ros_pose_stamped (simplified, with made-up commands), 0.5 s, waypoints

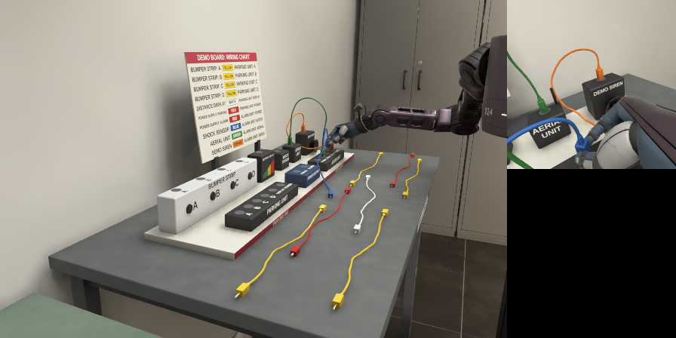R 369 -562 88, 74 20 -64, 25 -97 -1, 3, tips 13 27 104, 13 48 105, 6 38 52, -9 35 47, -18 35 43. Base. Camera 737 931 396, -6 -96 -26, -100 6 -1
pose: {position: {x: 0.3694, y: -0.5618, z: 0.0882}, orientation: {x: -0.898, y: -0.113, z: -0.420, w: 0.060}}
gripper: {position: 0.0029}
thumb: {thumb_x: 0.0130, thumb_y: 0.0272, thumb_z: 0.1044}
index: {index_x: 0.0133, index_y: 0.0477, index_z: 0.1054}
middle: {middle_x: 0.0057, middle_y: 0.0376, middle_z: 0.0522}
ring: {ring_x: -0.0086, ring_y: 0.0351, ring_z: 0.0469}
little: {little_x: -0.0181, little_y: 0.0346, little_z: 0.0430}
base: {forward: 0.0000, left: 0.0000, turn_left: 0.000}

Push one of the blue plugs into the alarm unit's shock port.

pose: {position: {x: 0.3723, y: -0.5651, z: 0.0833}, orientation: {x: -0.898, y: -0.113, z: -0.420, w: 0.060}}
gripper: {position: 0.0000}
thumb: {thumb_x: 0.0144, thumb_y: 0.0392, thumb_z: 0.1006}
index: {index_x: 0.0153, index_y: 0.0352, index_z: 0.1008}
middle: {middle_x: 0.0057, middle_y: 0.0377, middle_z: 0.0522}
ring: {ring_x: -0.0088, ring_y: 0.0353, ring_z: 0.0467}
little: {little_x: -0.0177, little_y: 0.0346, little_z: 0.0429}
base: {forward: -0.0002, left: 0.0000, turn_left: 0.000}
